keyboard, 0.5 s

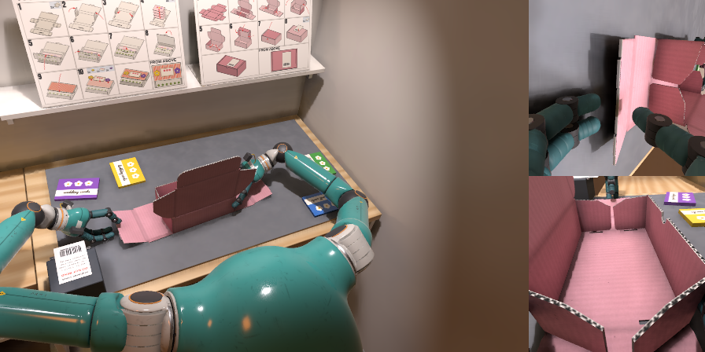R -14 970 932, -80 37 -47, -50 0 86, 126, tips 0 -83 141, 12 78 145, -12 77 145. L -326 976 743, 68 61 41, 52 -80 31, 28, tips 0 23 146, 12 -22 147, -12 -22 146. Base. Camera 1024, 9 69 72, 99 -13 0

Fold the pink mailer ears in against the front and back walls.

R> thumb 0 -2 -1 index 0 2 -1 middle 0 2 -1 L> d23 f9 w12 k1 j1 x14 thumb 0 -6 0 index 0 6 0 middle 0 5 0
